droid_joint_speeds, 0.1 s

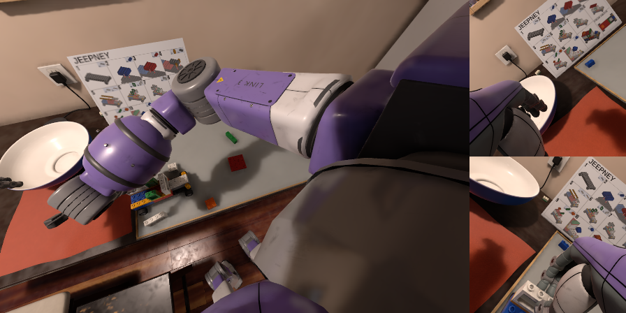R joints 94 0 -105 92 37 -92 114, 454 97 110, 1 -1 -100, 97 -26 1, 11, tips 16 32 124, 24 59 125, 8 58 125, -10 43 56. L joints 97 73 -84 101 86 -46 -2, 515 309 222, 0 0 -100, -87 50 0, 96, tips 15 12 123, 21 -106 124, 4 -106 125, -13 -107 122. Torso joints 466. Base. Head -41 61. Camera 119 -43 586, 37 -32 -87, -66 -75 0

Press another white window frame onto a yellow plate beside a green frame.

[0.00, 0.00, 0.00, 0.01, 0.00, -0.01, 0.00, 0.87, 0.000, 0.000, 0.000, 0.000, 0.010, 0.001, -0.001, 0.010, 0.001, 0.000, 0.000, 0.000, 0.00, 0.00, 0.00, 0.00, 0.00, 0.00, 0.00, 0.00, 0.000, 0.000, 0.000, 0.000, 0.000, 0.000, 0.000, 0.000, 0.000, 0.000, 0.000, 0.000, 0.000, 0.000, 0.000, 0.00, 0.00, 0.00]
